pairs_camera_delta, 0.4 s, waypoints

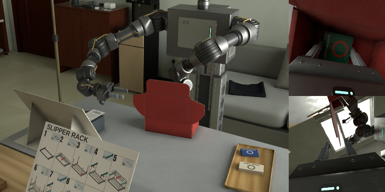R -103 -11 1894, 94 14 -31, 34 -50 80, 45. L 165 151 1945, -15 99 -5, -94 -13 31, 84. Base. Camera 1684, 1 -92 -39

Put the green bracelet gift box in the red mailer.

R: position x=+0 y=+0 z=+0 | L: position x=+0 y=+8 z=+4 grip=+15 | base forward=+0 left=+0 turn_left=+0.0
